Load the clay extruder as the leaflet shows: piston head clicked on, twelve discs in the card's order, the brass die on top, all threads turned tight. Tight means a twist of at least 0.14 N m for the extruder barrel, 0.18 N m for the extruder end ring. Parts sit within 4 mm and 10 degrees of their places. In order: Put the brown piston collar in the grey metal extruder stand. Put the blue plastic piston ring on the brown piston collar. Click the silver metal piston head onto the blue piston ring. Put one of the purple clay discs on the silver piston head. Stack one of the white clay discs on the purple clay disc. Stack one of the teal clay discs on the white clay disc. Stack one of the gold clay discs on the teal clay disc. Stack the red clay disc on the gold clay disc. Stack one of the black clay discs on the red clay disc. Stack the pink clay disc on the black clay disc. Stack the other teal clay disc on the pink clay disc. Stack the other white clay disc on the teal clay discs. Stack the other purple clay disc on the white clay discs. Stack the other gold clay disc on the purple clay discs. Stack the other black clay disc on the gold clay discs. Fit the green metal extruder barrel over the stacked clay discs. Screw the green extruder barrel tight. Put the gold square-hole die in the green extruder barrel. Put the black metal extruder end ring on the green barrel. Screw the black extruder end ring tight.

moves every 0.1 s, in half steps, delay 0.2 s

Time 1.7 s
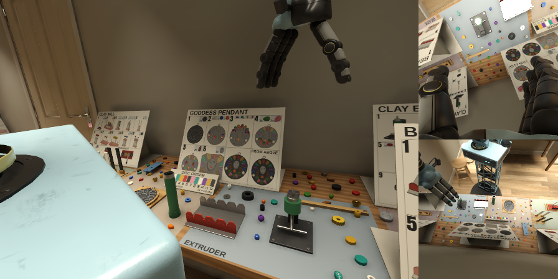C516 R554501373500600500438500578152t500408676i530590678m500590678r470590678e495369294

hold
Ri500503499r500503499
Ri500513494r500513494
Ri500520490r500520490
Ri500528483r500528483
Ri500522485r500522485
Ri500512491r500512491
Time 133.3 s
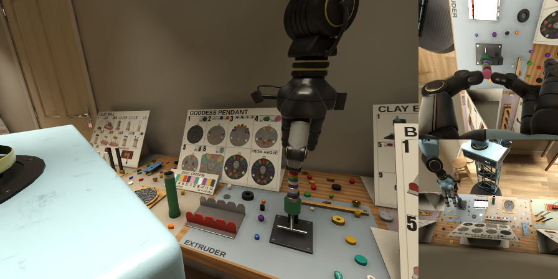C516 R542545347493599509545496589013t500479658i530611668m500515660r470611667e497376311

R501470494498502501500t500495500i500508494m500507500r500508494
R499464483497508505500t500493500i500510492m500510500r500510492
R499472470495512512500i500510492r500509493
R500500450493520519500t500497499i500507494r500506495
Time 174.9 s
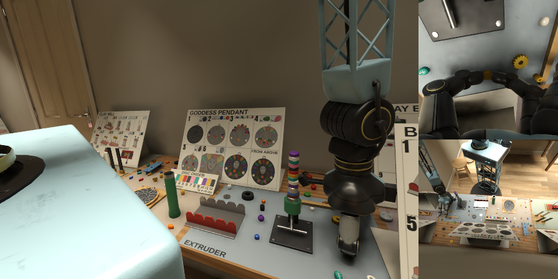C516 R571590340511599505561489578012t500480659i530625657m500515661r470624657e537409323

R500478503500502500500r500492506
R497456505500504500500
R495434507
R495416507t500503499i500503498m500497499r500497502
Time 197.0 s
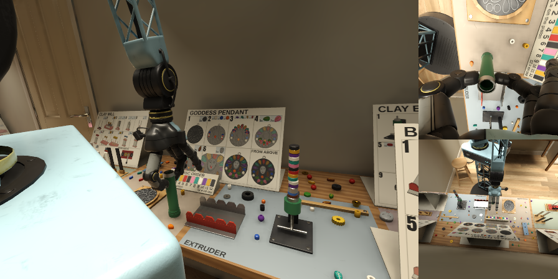C516 R467564376500600500544500590024t500473658i530612667m500520660r470610667e455385342

R551412481500456500500i500497502r500493504
R565406472500442500500i500497502r500493504
R575408469500436500500i500498501
R578416469499432498500i500499500r500494503
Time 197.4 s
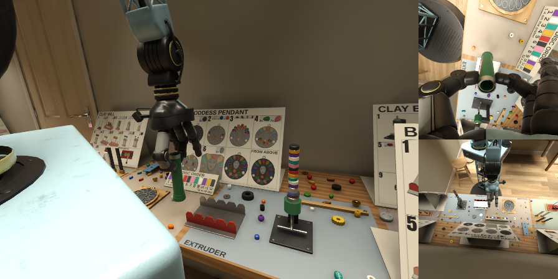C516 R475548373500600500521500598024t500473658i530606671m500520660r470601672e458376328

R581422469499430498500
R578428469497430500500i500498501
R578434469497432500500i500496502
R577438470499434498500
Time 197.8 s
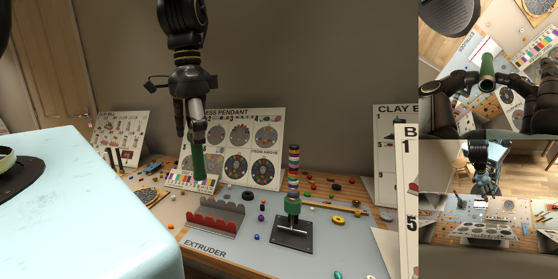C516 R491531366500600501471499596024t500473658i530604672m500520660r470595676e466367306

R577442470499434498500
R577444470499434498500i500497501
R574450470499434498500
R572454471499436498500i500496501
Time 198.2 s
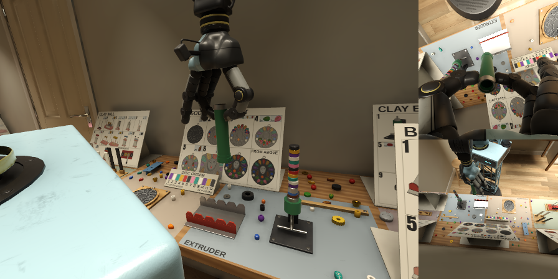C516 R507518360500600501430499571024t500473658i530600674m500520660r470595676e469363293

R571456472499438498500i500496502
R571460472499438498500
R571464472499438498500
R571468472499438498500
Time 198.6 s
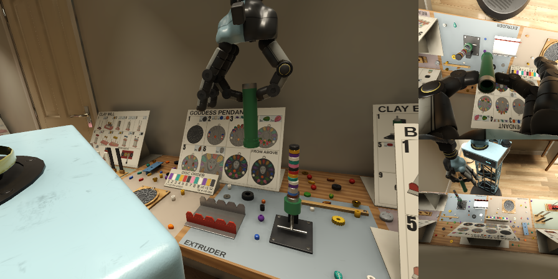C516 R523508353499600501403499526024t500473658i530595676m500520660r470595676e469362284

R565476475499442498500
R555488478499452498500
R541502484499464498500
R528512490499476498500
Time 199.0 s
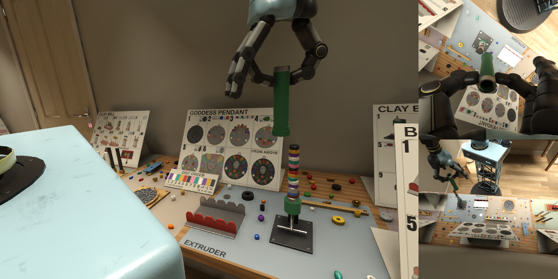C516 R536503349499600500401499489024t500473658i530594677m500520660r470595676e471362283

R513516494499486498500
R505510496
hold
hold
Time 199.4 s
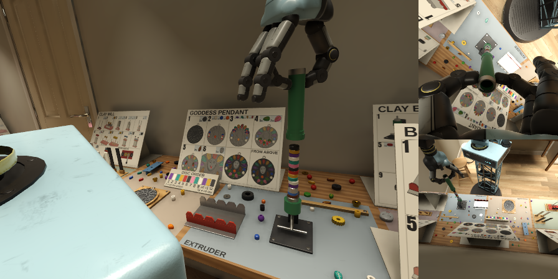C516 R541505346500600500404500473024t500473658i530594677m500520660r470595676e475363285

hold
R501500502
R503504500501500502500
R503510500
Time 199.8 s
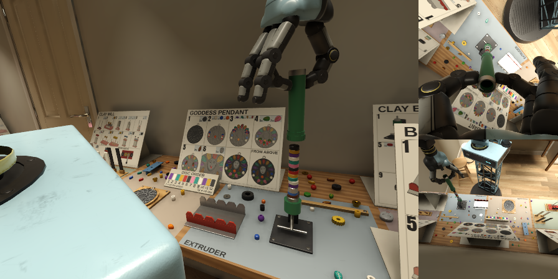C516 R541505346500600500404500473024t500473658i530594677m500520660r470595676e475363285

R502512499
R499512498e502502512
R499510498
R498510501
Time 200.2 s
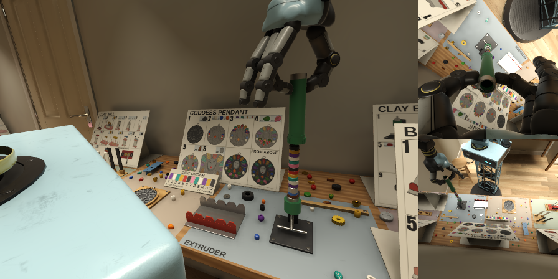C516 R541508346499600500404499473024t500473658i530594677m500520660r470595676e476363287

R500510500
R502510499
R502512499
R500512500
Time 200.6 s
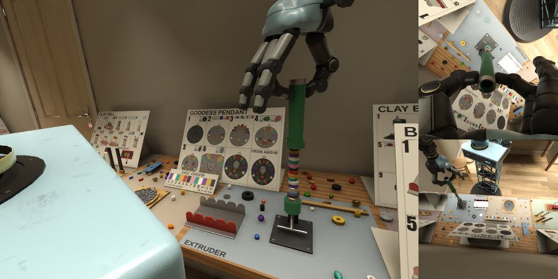C516 R541510346499600500404499473024t500473658i530594677m500520660r470595676e476364288

R499512498
R499510498
R500510500
R500510500
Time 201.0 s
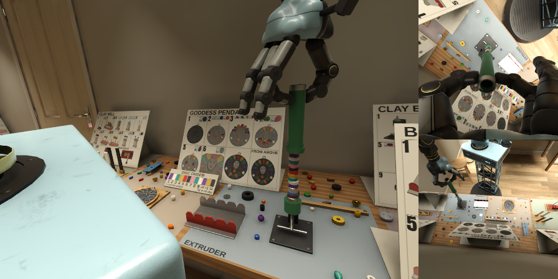C516 R541513346499600500404499473024t500473658i530594677m500520660r470595676e478364290

R500512500
R500510500
R500510500
R500510500
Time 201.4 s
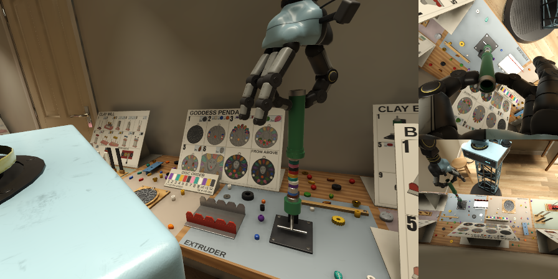C516 R541515346499600500404499473024t500473658i530594677m500520660r470595676e479365291

R500512500
R500512500
R500510500
R500510500
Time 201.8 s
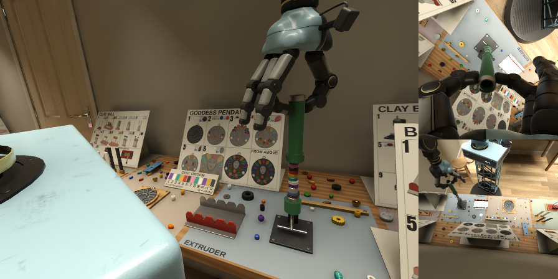C516 R541518346499600500404499473024t500473658i530594677m500520660r470595676e480365293

R500510500
R500512500
R500510500
R499510498
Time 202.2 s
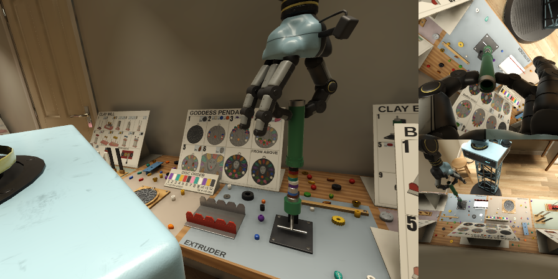C516 R541520347499600500404499473024t500473658i530594677m500520660r470595676e482366294

R499512498
R500512500
R500512500
R500510500
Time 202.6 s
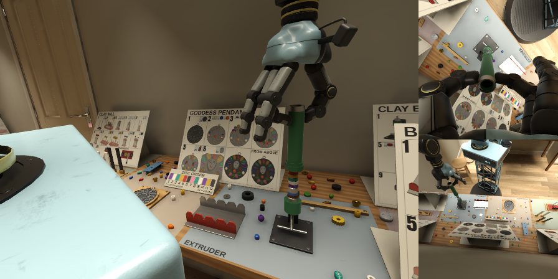C516 R541523346499600500404499473024t500473658i530594677m500520660r470595676e483366295

R500510500
R500510500
R500510500
R500510500
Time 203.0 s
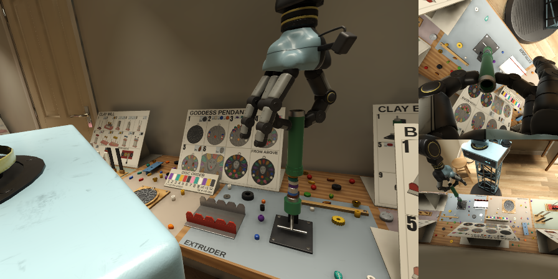C516 R541525346499600500404499473024t500473658i530594677m500520660r470595676e485367297

R500512500
R500512500
R500510500
R500510500
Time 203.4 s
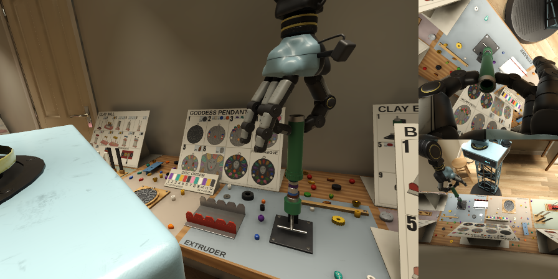C516 R541528346499600500404499473024t500473658i530594677m500520660r470595676e486368298

R500510500
R502512499
R502510499
R499510498
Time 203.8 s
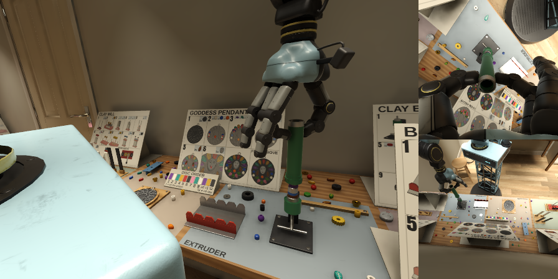C516 R541530347499600500404499473024t500473658i530594677m500520660r470595676e488369300

R500510500
R500512500
R500512500
R500510500
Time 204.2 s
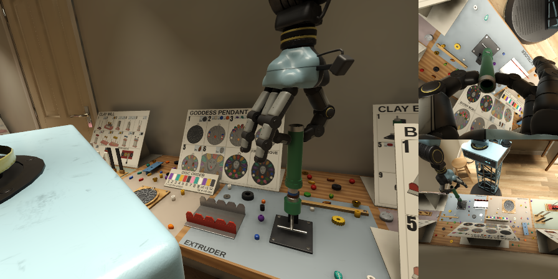C516 R541532346499600500404499473024t500473658i530594677m500520660r470595676e489370301

R500510500
R502512499
R500512497e505506512
R499510498e502504512
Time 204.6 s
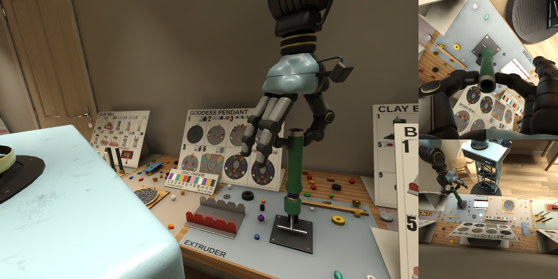C516 R541535347499600500404499473024t500473658i530594677m500520660r470595676e491371303

R498510501e505504509
R498510501e506506508
R500512500e506506508
R500508500
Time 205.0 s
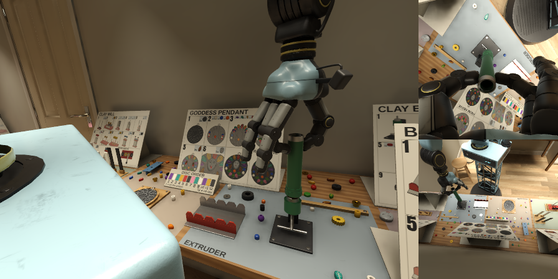C516 R541538346499600500404499473024t500473658i530594677m500520660r470595676e492372305

R500504500
R500502500
R499504498
R500504500
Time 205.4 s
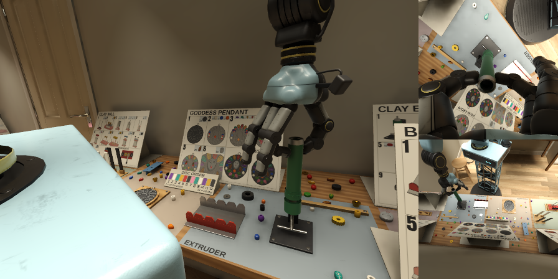C516 R541539346499600500404499473024t500473658i530594677m500520660r470595676e493372306

R500502500
hold
hold
R502498499
hold
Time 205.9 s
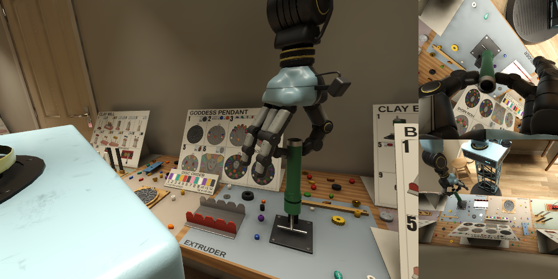C516 R541540347499600500404499473024t500473658i530594677m500520660r470595676e493373307

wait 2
R502498499500542500500
R502498499501584502500
R500500500501604502500
R502500499500604500500e473502527
R502498499500604500500
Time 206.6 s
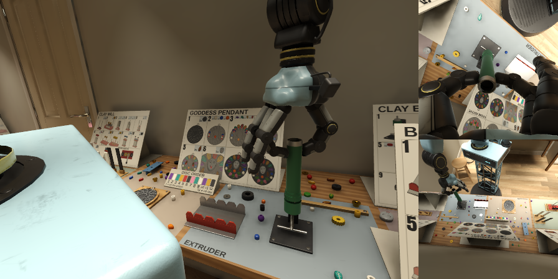C516 R541540347499600500400499501024t500473658i530594677m500520660r470595676e492373308

R500498500500604500500
R502500499500604500500e470506530
R502500499500604500500
R499500498500604500500
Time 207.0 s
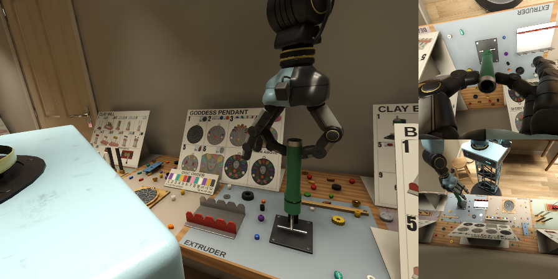C516 R541540347499600501428499569024t500473658i530594677m500521661r470595676e487373314

R500500497500602500500e470508536
R502500499500602500500
R500500500500602500500
R499500498500604500500
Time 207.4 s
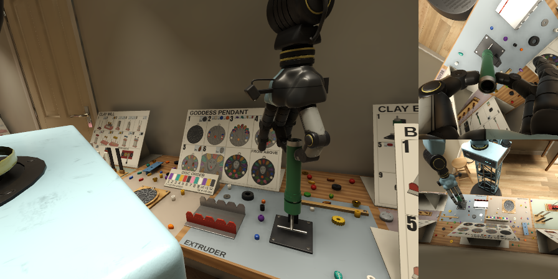C516 R541540347500600501495499600024t500474658i530594677m500521661r470595676e481375320

R499500498500602500500e462518542
R499500498500602500500
R499500498500602500500
R500500497500602500500e463526546
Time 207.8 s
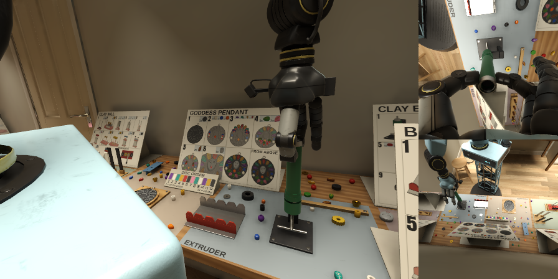C516 R541540347501600500564499577024t500474658i530594677m500521661r470595676e474378328

R499500498500602500500
R499500498500602500500
R499500498500602500500e460536552
R499500498500602500500m500488494
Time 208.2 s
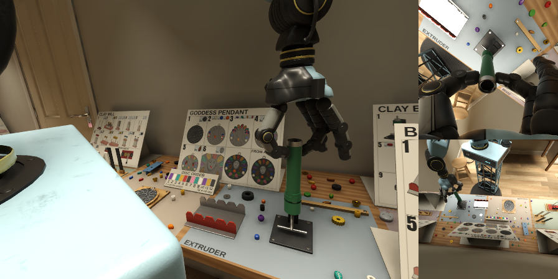C516 R542540347501600500600499503024t500474658i530594677m500521661r470595676e465384339

R499500498500600500500
R499500498501600502500e464542548
R499500498500598500500
R500500500500598500500
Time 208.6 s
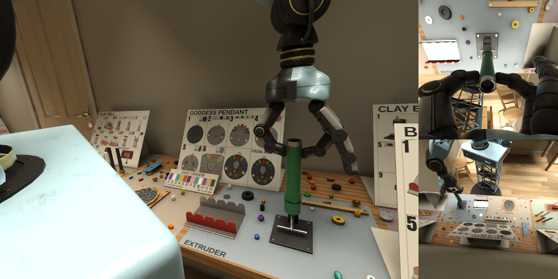C516 R542540347501600499582499442024t500474658i530594677m500521661r470595676e459390347

R499500498500596500500e469546544
R499500498500594500500
R498500501500578500500
R500500500500544500500
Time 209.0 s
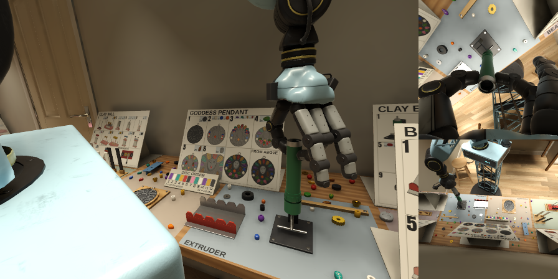C516 R542540346500600499524499403024t500473658i530594677m500520660r470595676e451399357

hold
hold
hold
Rt500503499m500493497
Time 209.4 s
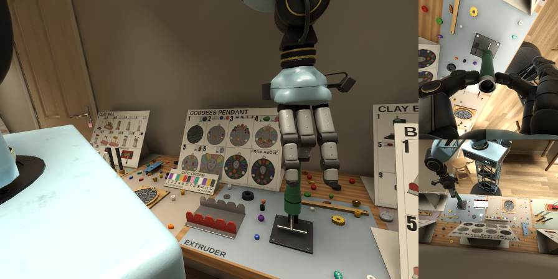C516 R541540346500600499487499401024t500473658i530594677m500520660r470595676e448404361

R500498500t500501500m500499500
Rt500499500m500501500
hold
Rt500499499m500500499
R500500500500494500500t500499499m500500499
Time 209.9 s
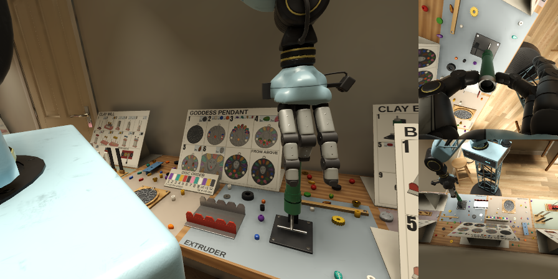C516 R541540346500600499488499401026t500472658i530594677m500522661r470595676e448404361

R500500500500464500500t500495500m500504499e509486490
R500500500501430502500t500494500i500514493m500508499r500513493
R500500500501410502500t500497500i500517491r500520489e528458461
R500500500502406499500t500499500i500517490m500503500
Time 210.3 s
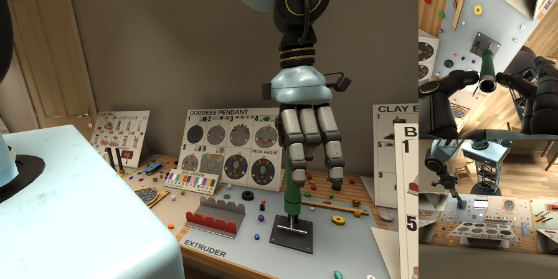C516 R541540347500600499505499400031t500470658i530595677m500524660r470595676e449403360

R498498501502406499500t500502500i500514490r500514490
R500498500500404500500i500512491r500512491e534458456
R502500499500402500500i500511491
R500500500500400500500r500506495e534464456
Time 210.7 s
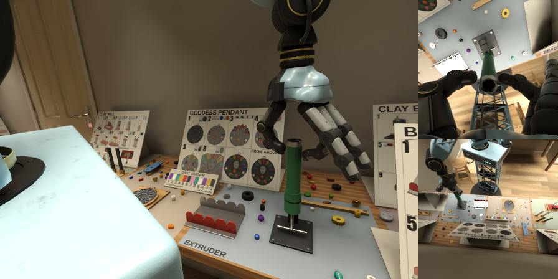C516 R541540347500600500567500426038t500468658i530615665m500529660r470616664e455393351

R500498500500400500500
R500498500500400500500i500503497
R500500500500400500500i500504496e537470457
R499500498500398500500
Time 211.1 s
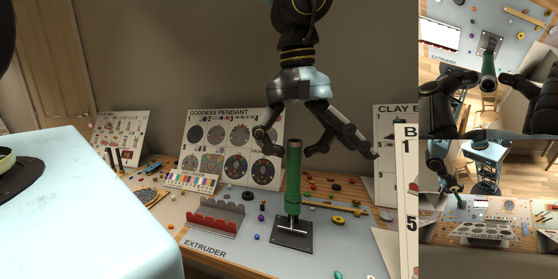C516 R541540347500600500599500490036t500469658i530622660m500529660r470624657e463386342

R500500500500398500500e534476459
R500498500500398500500
R500498500500396500500i500505496
R500498500500396500500e533484462
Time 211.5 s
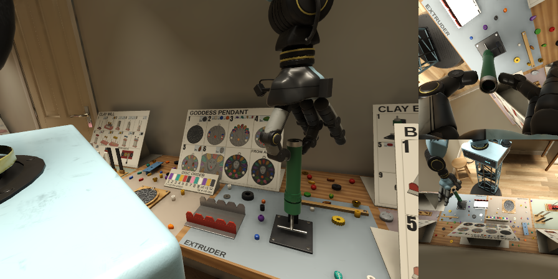C516 R541540347500600500580500560036t500469658i530622660m500529660r470624657e471380333

R502500499500398500500i500503497
R500500500500398500500
R500500497500398500500i500499501e528490469
R500498497500396500500
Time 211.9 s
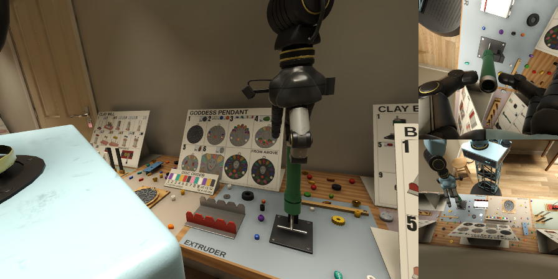C516 R541540347500600500508500600036t500469658i530625656m500529660r470624657e480376322

R500500500500396500500
R501500502500398500500
R500500500500398500500e524496472
R500500500500396500500
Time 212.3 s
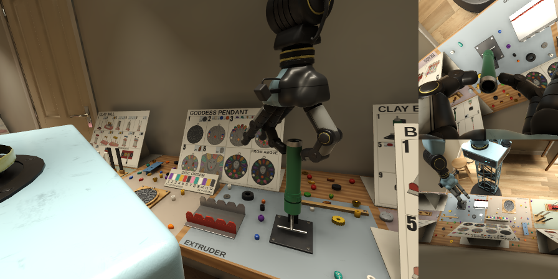C516 R541540347500600500437500578036t500469658i530624657m500529660r470624657e485374316

R500500500500396500500
R502498499500398500500
R502500499500398500500e522496476
R500500500500398500500
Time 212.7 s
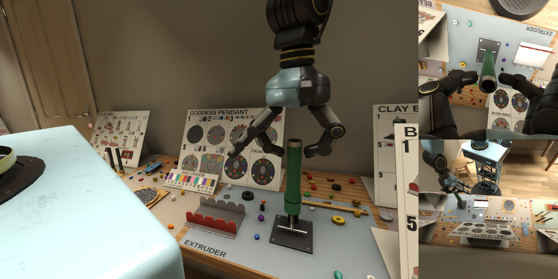C516 R541540347500600500402500522036t500469658i530624657m500529660r470624657e489373311

R498500501500426500500
R500498500500468500500
hold
hold
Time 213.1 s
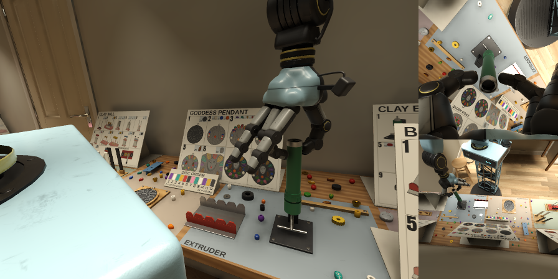C516 R541540347500600500408500462036t500469658i530624657m500529660r470624657e494373306

R500502500
Rt500504500m500496500
R500502500t500505500m500495500
hold
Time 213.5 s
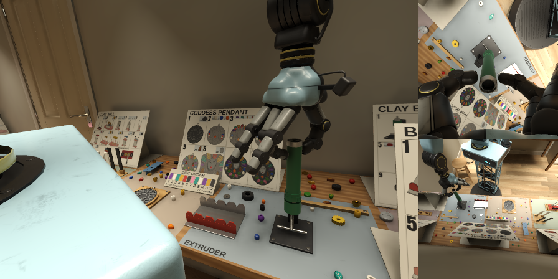C516 R541540347500600500408500462036t500469658i530624657m500529660r470624657e494373306

Rt500503500m500495500
R499500498500504500500t500503500m500495500e505500493
R499500498500530500500t500498500m500499500e505500496
R502500499500556500500t500500499i500499501m500498499r500499501
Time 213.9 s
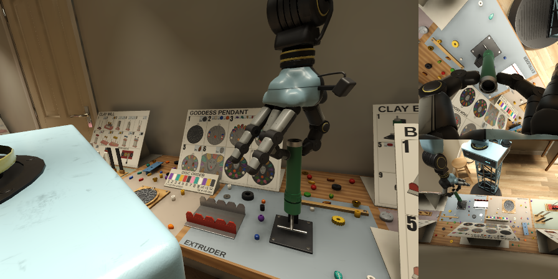C516 R541540347500600500407500462027t500474658i530624657m500524660r470624657e494373306

R500500500500574500500t500502498i500495504m500495497r500494505
R500500500500586500500t500504498i500493506m500492496r500493506
R500500500500598500500t500504498i500493506r500492506e475504526
R501500502500604500500t500505498i500492506m500491497r500492506
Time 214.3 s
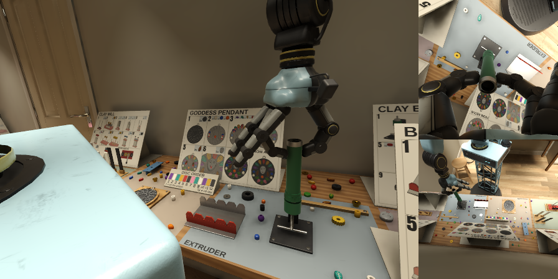C516 R541540347500600500400500503026t500473657i530622660m500523660r470622659e493373307

R501498502500606500500i500492506r500492506
R503498500500604500500i500492506r500492505e473504530
R502500499500604500500i500492505r500492505
R502500499500604500500i500493504r500492505
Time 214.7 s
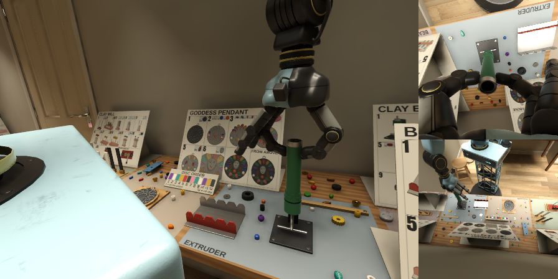C516 R541540347500600500430500571024t500474657i530612667m500522660r470612667e488373312

R502500499500606500500i500497502r500492505e472508531
R502500499500604500500i500495503r500492505
R502500499500604500500i500495503r500492504
R502500499500604500500i500497501e468512537
